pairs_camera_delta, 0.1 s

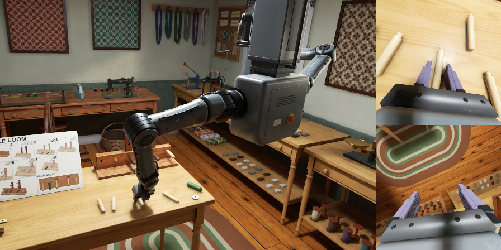R 490 -190 1881, -19 90 39, -24 -43 87, 94. L -236 358 1419, -32 60 74, 88 -11 47, 34. Base. Camera 836, 6 -94 -33

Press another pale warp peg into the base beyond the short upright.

L: position x=+0 y=+0 z=+0 rotation rx=+0.0 ry=+0.0 rz=+0.0 grip=-34 | base forward=+0 left=+0 turn_left=+0.0
